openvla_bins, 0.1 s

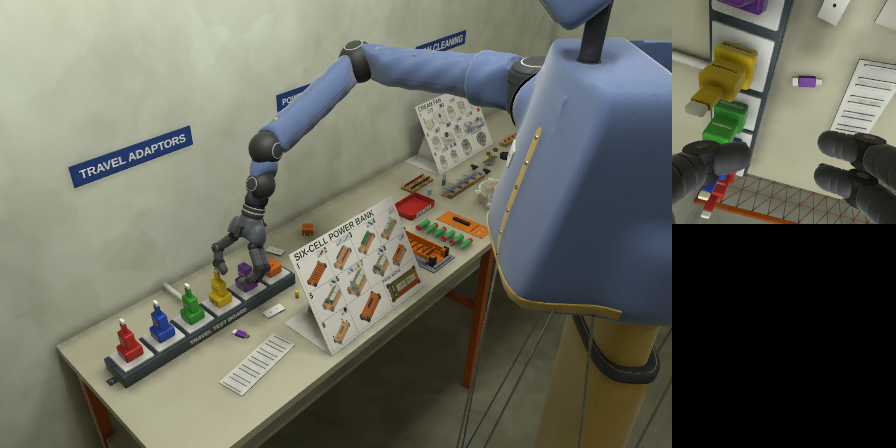R -274 144 1555, -30 93 19, 85 35 -38, 52, tips 0 -38 161, 15 37 163, -15 37 163. Base. Camera 1134, -1 -84 -54

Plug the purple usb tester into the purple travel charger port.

128 138 132 143 97 112 89 128 128 128 128 128 128 128 128 128 128 128 128
